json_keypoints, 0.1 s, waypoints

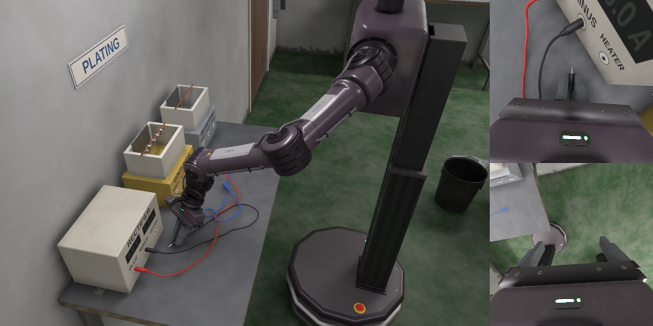R 462 -390 447, 0 0 -100, 0 -100 0, 110. L 531 497 21, 25 43 -87, 86 -51 0, 11. Base. Camera 80 1158 925, 26 -74 -62, -95 -32 -1
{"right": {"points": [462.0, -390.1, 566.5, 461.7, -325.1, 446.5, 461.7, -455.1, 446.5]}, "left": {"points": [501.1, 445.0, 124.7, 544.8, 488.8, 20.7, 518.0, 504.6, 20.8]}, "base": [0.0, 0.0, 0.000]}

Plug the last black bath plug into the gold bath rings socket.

{"right": {"points": [461.3, -389.8, 567.0, 461.3, -324.8, 447.0, 461.3, -454.8, 447.0]}, "left": {"points": [503.2, 436.1, 164.7, 543.1, 482.0, 60.8, 526.0, 492.5, 60.8]}, "base": [0.0, 0.0, -0.001]}
